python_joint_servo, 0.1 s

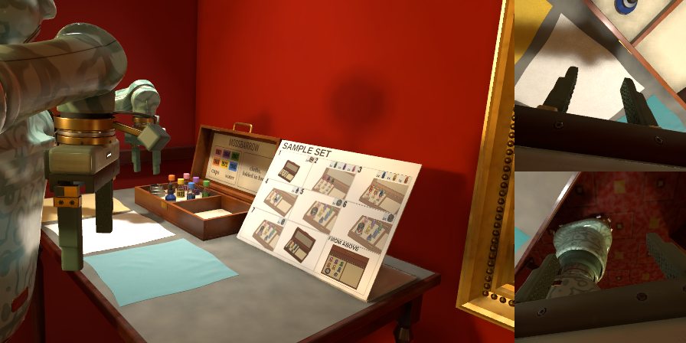R joints 120 57 -80 137 -109 123 -141, 352 -213 1009, 0 0 -100, 0 -100 0, 110. L joints 109 113 -80 128 -132 129 35, 290 500 958, 3 5 -100, 91 -41 1, 55. Torso joints 224. Base. Camera 513 -714 1200, 8 98 -19, 100 -7 5
right.servo_j([2.088, 1.003, -1.405, 2.385, -1.909, 2.148, -2.458])
right.gripper.move(0.110)
left.servo_j([1.910, 1.971, -1.404, 2.242, -2.296, 2.245, 0.613])
left.gripper.move(0.055)
torso.move(0.224)
base.move(0.000, 0.000, 0.000)

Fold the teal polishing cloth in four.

right.servo_j([2.086, 1.002, -1.406, 2.386, -1.910, 2.146, -2.456])
left.servo_j([1.959, 1.918, -1.448, 2.240, -2.317, 2.256, 0.628])
base.move(-0.001, -0.001, 0.026)
